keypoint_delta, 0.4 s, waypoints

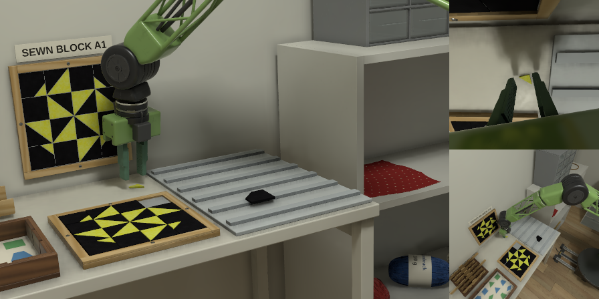R -213 418 1339, -9 99 11, 76 0 65, 31. Base. Camera 442, -1 27 96, 100 5 0

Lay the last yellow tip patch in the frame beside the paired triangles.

R491499511520501474519502474 B500500500
